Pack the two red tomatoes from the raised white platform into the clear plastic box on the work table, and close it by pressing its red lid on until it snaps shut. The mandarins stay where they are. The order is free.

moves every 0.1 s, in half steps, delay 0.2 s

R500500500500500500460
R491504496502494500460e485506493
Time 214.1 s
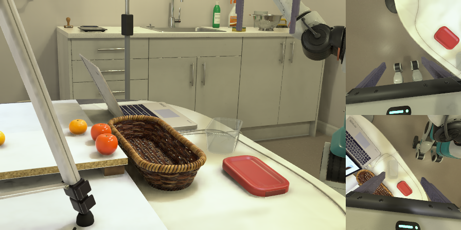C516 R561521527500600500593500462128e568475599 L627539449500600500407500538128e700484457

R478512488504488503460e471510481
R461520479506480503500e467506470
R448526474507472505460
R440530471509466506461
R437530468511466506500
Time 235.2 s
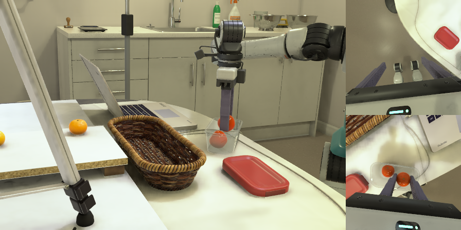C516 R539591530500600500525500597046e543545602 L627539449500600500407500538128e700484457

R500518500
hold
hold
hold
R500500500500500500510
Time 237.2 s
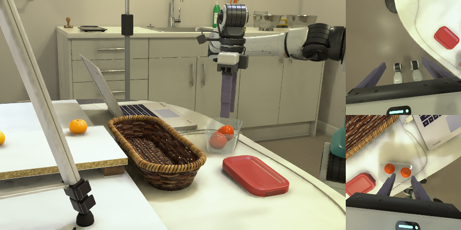C516 R540577527500600500534500594056e539539596 L627539449500600500407500538128e700484457

R515508415502538502500
R514510413500536500500
R514510413500536500500e497430418
R514508413500538502500e503434417
R514508413499538504500
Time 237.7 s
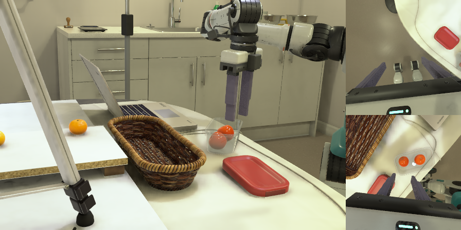C516 R544575505499600503564498577056e532519576 L627539449500600500407500538128e700484457

R515512415500536502500e516450413
R515510419500534502500e523452419
R511506427498530502500
R508506447498522500500
R504504466498514500500
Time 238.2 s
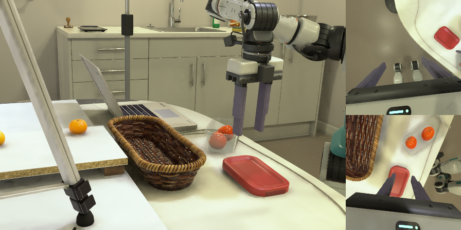C516 R548577482498600506586499550056e536503551 L627539449500600500407500538128e700484457

R503502482498508500500
hold
hold
hold
R498500500
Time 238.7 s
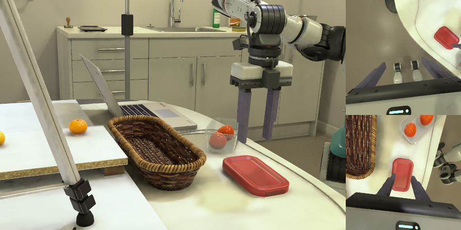C516 R549578473499600505592499539056e538501543 L627539449500600500407500538128e700484457

R498502498500500502540
R501516492502500502540
R503530486502500500540
R503536482500500500540
R503536484500500500540
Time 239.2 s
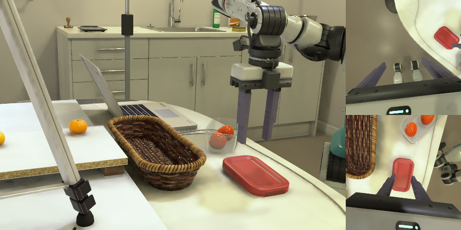C516 R549580472498600506592500539056e539501542 L627539449500600500407500538128e700484457

R503534486500500500540
R502534490500500500527
R501534494
R501532496e506496489
R500530498e506494491
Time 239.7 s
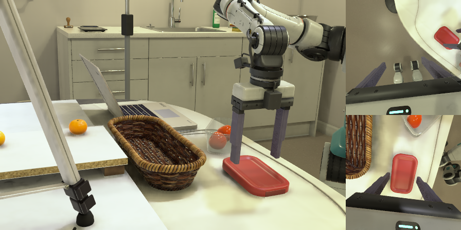C516 R550589468498600506592499539096e539504536 L627539449500600500407500538128e700484457

R500526500
R499528504
R498524502
R500514500
hold
